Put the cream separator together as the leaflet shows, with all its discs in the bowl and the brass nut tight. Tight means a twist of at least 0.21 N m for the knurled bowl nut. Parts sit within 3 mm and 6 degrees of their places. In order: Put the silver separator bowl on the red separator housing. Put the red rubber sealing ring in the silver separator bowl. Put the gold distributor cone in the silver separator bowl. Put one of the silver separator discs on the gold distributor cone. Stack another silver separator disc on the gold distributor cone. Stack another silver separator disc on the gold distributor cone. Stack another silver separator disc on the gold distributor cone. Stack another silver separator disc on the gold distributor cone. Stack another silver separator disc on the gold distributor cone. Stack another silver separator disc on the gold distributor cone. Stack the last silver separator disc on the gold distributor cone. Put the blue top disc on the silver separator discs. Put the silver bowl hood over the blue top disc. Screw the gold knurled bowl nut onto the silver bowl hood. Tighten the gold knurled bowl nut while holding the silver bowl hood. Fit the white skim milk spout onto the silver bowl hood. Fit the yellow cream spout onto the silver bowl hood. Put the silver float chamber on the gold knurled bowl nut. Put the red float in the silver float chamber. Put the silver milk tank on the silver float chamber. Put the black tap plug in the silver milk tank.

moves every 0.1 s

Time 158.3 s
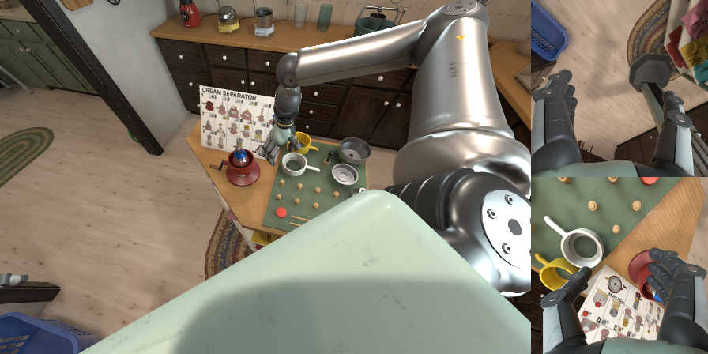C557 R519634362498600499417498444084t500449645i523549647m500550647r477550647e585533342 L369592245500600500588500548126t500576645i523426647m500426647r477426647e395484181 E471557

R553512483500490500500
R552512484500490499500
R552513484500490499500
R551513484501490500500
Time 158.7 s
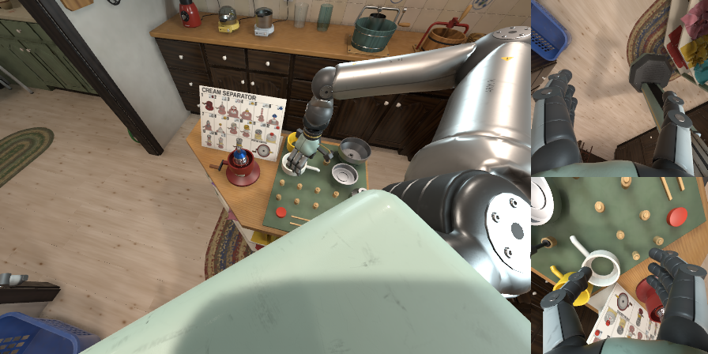C557 R541639355499600499427498432084t500449645i523549647m500550647r477550647e605539331 L369592245500600500588500548126t500576645i523426647m500426647r477426647e394483181 E471557

R552513484501489500500
R552512483500489499500
R551512484500490499500
R551513484501490499500e530519454 Le499499502
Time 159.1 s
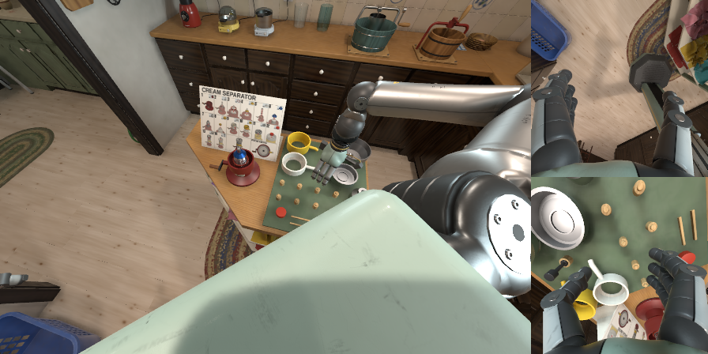C557 R564645348499600499438499421084t500449645i523549647m500550647r477550647e622550312 L369592245500600500588500548126t500576645i523426647m500426647r477426647e394483181 E471557

R551513484501491499500e526511454
R555513483500491499500e524501453
R553512484501491499500
R551511485501492499500
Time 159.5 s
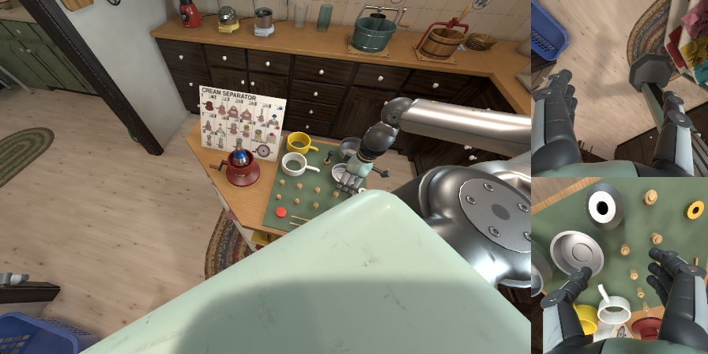C557 R587651341500600500450500414084t500449645i523549647m500550647r477550647e632552292 L369592245500600500588500548126t500576645i523426647m500426647r477426647e394484182 E471557

R546510486501493500500
R537509488500495500500
R525506491500496499500
R512503495
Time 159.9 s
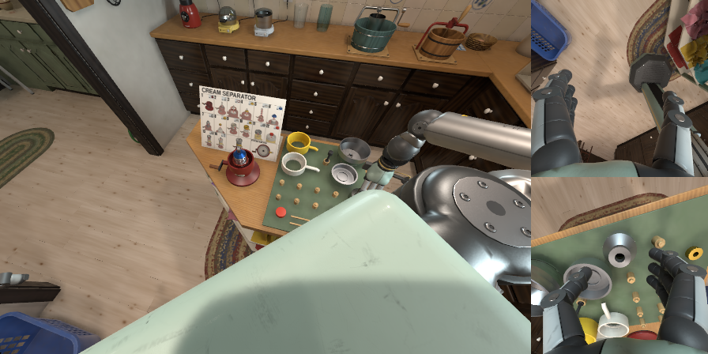C557 R603655337500600500457500410084t500449645i523549647m500550647r477550647e635552280 L368592245500600500588500548126t500576645i523426647m500426647r477426647e394483182 E471557

R504500498
hold
hold
hold
hold
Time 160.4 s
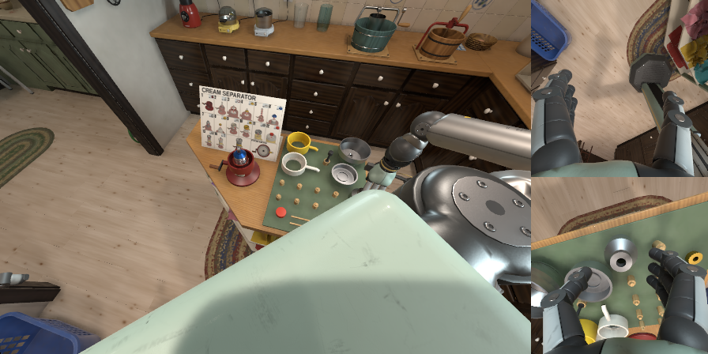C557 R604655336500600500458500409084t500449645i523549647m500550647r477550647e636552279 L369592245500600500588500547126t500576645i523426647m500426647r477426647e394483182 E471557

R499499499
R498499499
hold
hold
hold
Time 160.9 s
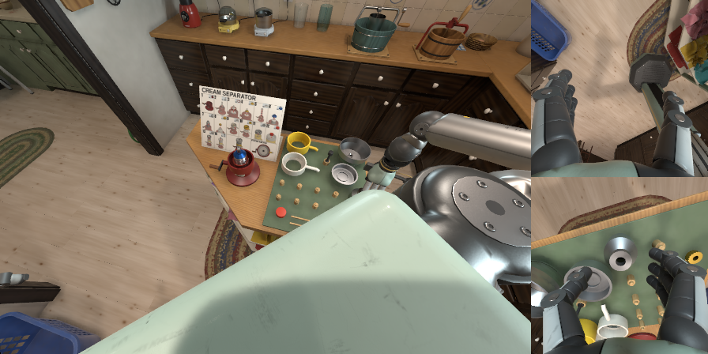C557 R604655336501600500458500409084t500449645i523549647m500550647r477550647e636552279 L368592245500600500588500547126t500576645i523426647m500426647r477426647e394483182 E471557

R501509498
R501519497e499505504
R501524498
R500525500
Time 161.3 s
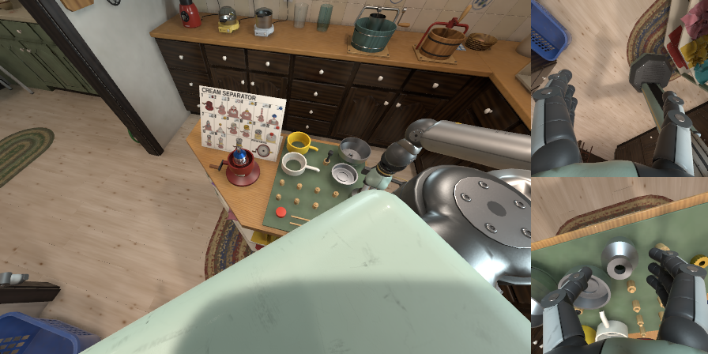C557 R604662336501600500458500409084t500449645i523549647m500550647r477550647e635553282 L368592245500600500588500548126t500576645i523426647m500426647r477426647e394483182 E471557

R500524499
R500519499
R500510498
hold
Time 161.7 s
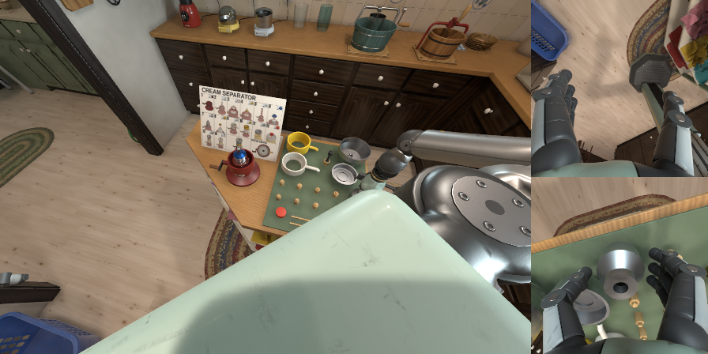C557 R604671336501600500458500409084t500449645i523549647m500550647r477550647e634553286 L369592245500600500588500547126t500576645i523426647m500426647r477426647e394483181 E471557

hold
hold
Rt500502500i500498500m500498500r500499500
Rt500505500i500495500m500495500r500495500
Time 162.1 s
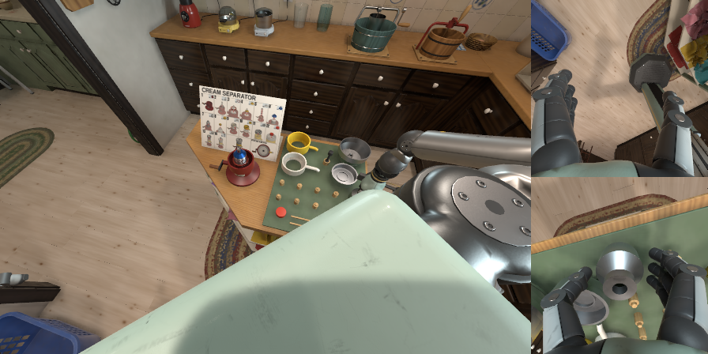C557 R604670336501600500458500409083t500449645i523549647m500550647r477550647e634553286 L369592245500600500588500548126t500576645i523426647m500426647r477426647e394483182 E471557

Rt500508500i500492500m500492500r500492500
Rt500510500i500490500m500490500r500489500
R500499499t500508500i500495500m500489500r500490500
Rt500506500i500495500m500495500r500495500
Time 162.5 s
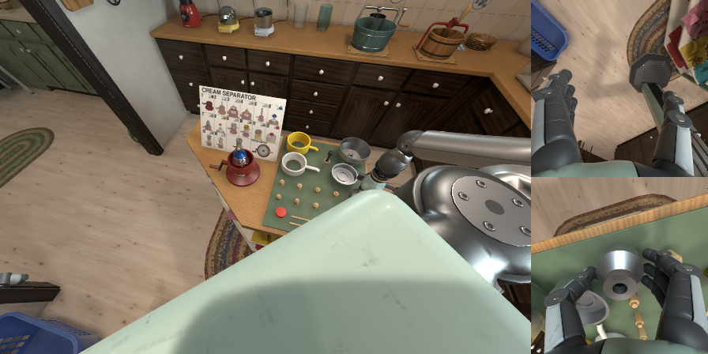C557 R604670336501600500458500409065t500458645i523540647m500541647r477539647e634553286 L369592245500600500588500548126t500576645i523426647m500426647r477426647e394483182 E471557

Rt500499500i500499500m500499500r500500499
Rt500506500i500497500m500497500r500498500
Rt500513498i500494499m500493499r500495499
Rt500518497i500492499m500490499r500492499
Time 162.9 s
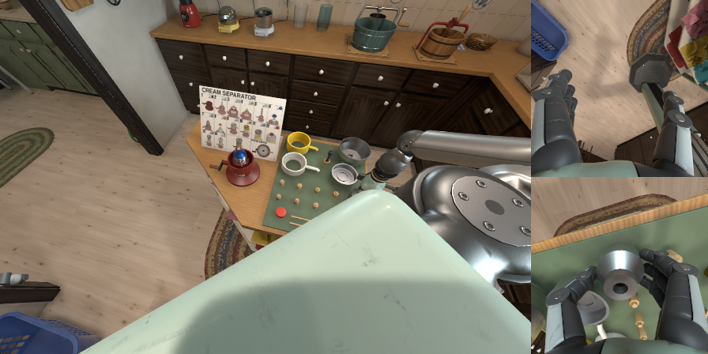C557 R604670336501600500458500409063t500460645i523535646m500541647r477536646e634553286 L369592245500600500588500547126t500576645i523426647m500426647r477426647e394483182 E471557

Rt500516497m500489499
Rt500517497i500492499m500484498r500490499
Ri500493499
Rt500515497m500485498r500491499
Rt500515498i500495500m500486499r500492500
R500498499t500513498m500487498r500493499
R500490499i500496500m500487499
R499481499t500513498m500488499r500494499
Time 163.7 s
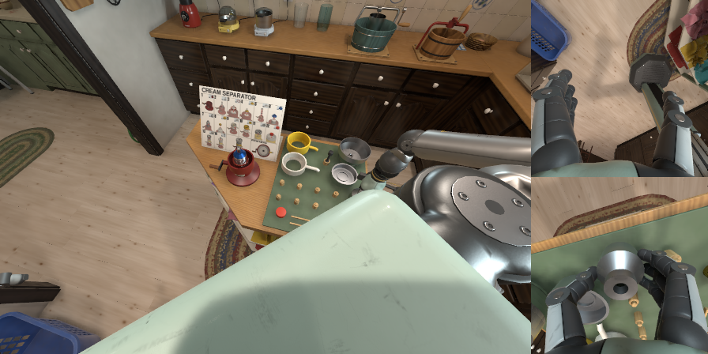C557 R604669336500600500458500409062t500461645i523534647m500541647r477535646e634553285 L369592245500600500588500547126t500576645i523426647m500426647r477426647e394483182 E471557

R496470500e503500487
R489463502t500512498i500497499e502501491
R475467507
R462476510
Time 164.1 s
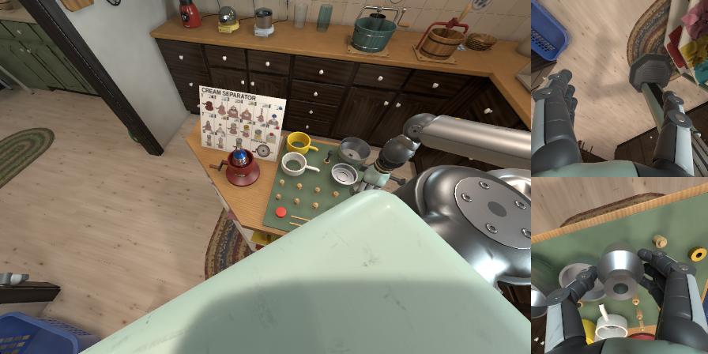C557 R598656338500600500458501409063t500460645i523534646m500541647r477535646e635552283 L368592245500600500588500547126t500576645i523426647m500426647r477426647e394483182 E471557

R454481514
R452483514t500514498
R451484513
R452484513
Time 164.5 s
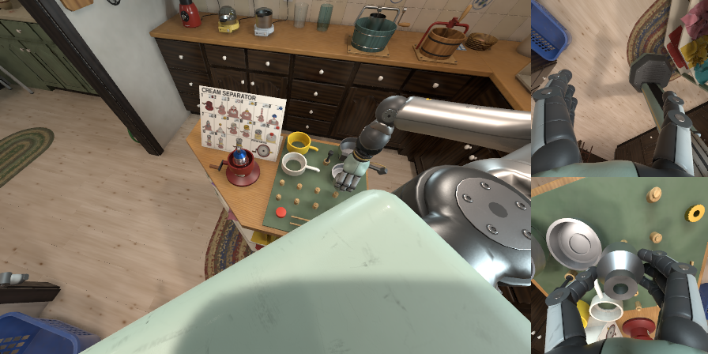C557 R578649344501600500458501409063t500460645i523534646m500541647r477535646e629551300 L369592245500600500588500547126t500576645i523426647m500426647r477426647e394483181 E471557

R453484512
R453484513
R452484513
R452484514e466490541 Le499500502
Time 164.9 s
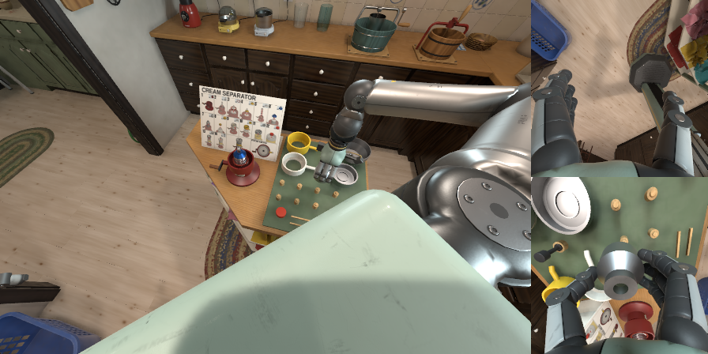C557 R557642350500600500458501409063t500460645i523534646m500541647r477535646e618549318 L369592245500600500588500547126t500576645i523426647m500426647r477426647e394483181 E471557

R452484513
R452484513e461487536
R452485512e458480533
R452484513e456473529
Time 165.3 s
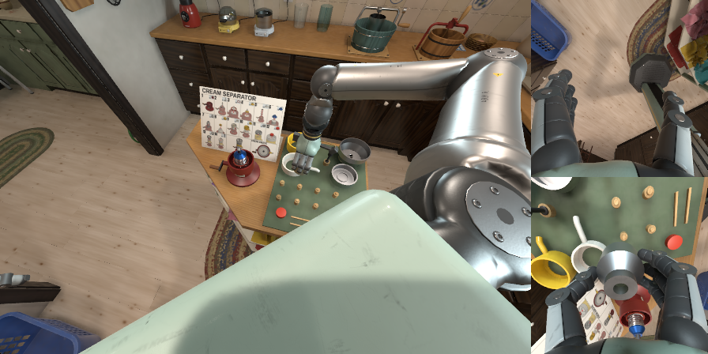C557 R536636356500600500458500409063t500460645i523534646m500541647r477535646e601543334 L369593245500600500588500548126t500576645i523426647m500426647r477426647e394484181 E471557

R454483513e452474525
R454483513e453478521
R453484514e453483518
R453485513e453482514
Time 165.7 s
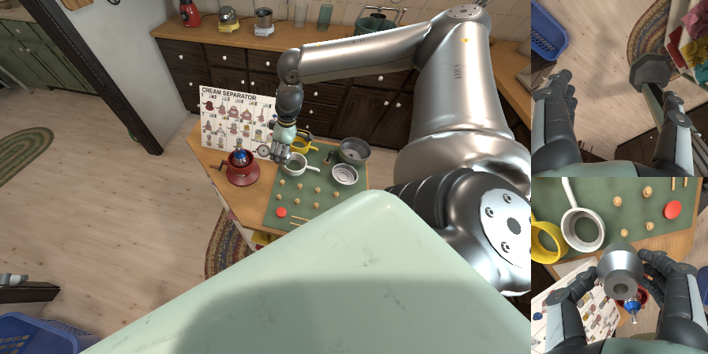C557 R515629363501600500458500409063t500460645i523534646m500541647r477535646e581533344 L369592245500600500588500547126t500576645i523426647m500426647r477426647e395483181 E471557

R452484513e448481511
R453484513e450486508
R453486513e451492506
R453488514e450494503
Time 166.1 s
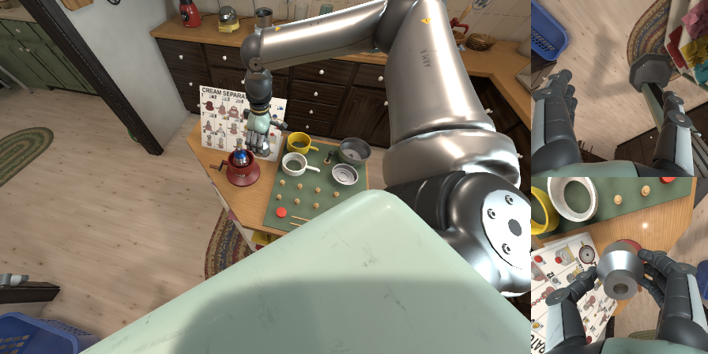C557 R494623369501600500458500409063t500460645i523534646m500541647r477535646e560527347 L369592245500600500588500547126t500576645i523426647m500426647r477426647e395483181 E471557

R454493513
R458498512
R468504509
R481508505
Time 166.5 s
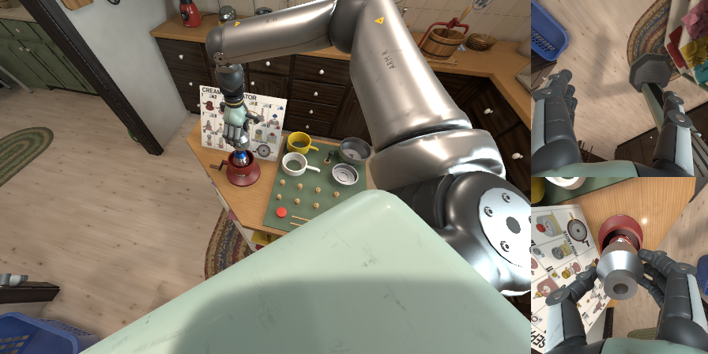C557 R476622374501600500458500409063t500460645i523534646m500541647r477535646e541527347 L369592244500600500588500547126t500576645i523426647m500426647r477426647e395483181 E471557

R493507502
hold
hold
hold
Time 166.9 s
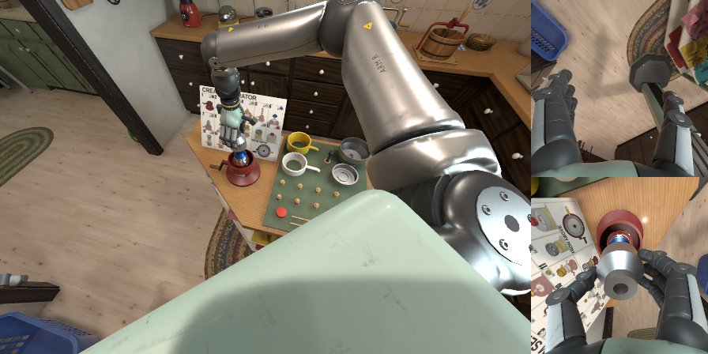C557 R474624375500600500458500409063t500460645i523534646m500541647r477535646e538528347 L369592244500600500588500547126t500576645i523426647m500426647r477426647e395483181 E471557

hold
hold
R502499499
R503499499
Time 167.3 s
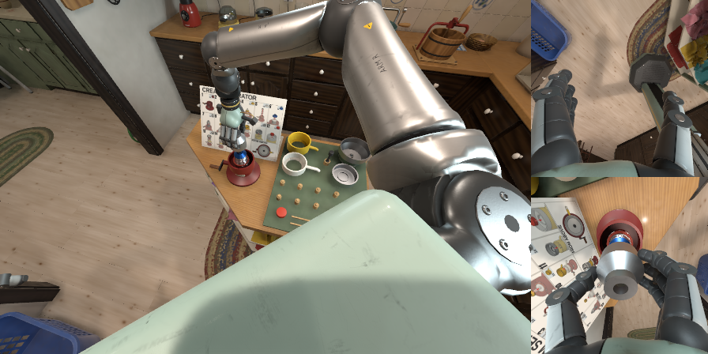C557 R474624375500600500458500409063t500460645i523534646m500541647r477535646e539528347 L369592244500600500588500547126t500576645i523426647m500426647r477426647e395483181 E471557

hold
hold
hold
hold
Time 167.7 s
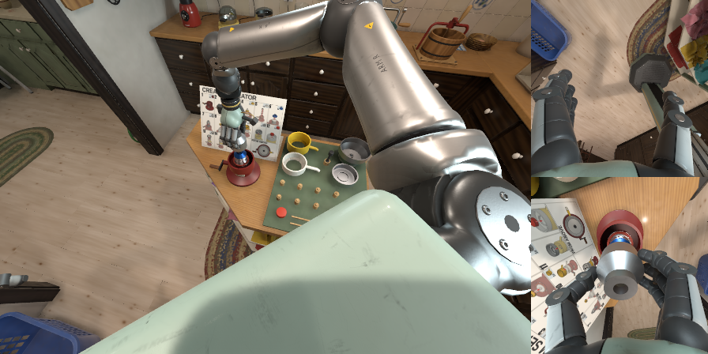C557 R474624375500600500458500409063t500460645i523534646m500541647r477535646e539528347 L369592244500600500588500547126t500576645i523426647m500426647r477426647e395483181 E471557

R502507500500500501500
R502518500
R502529499500500501500
R501535499
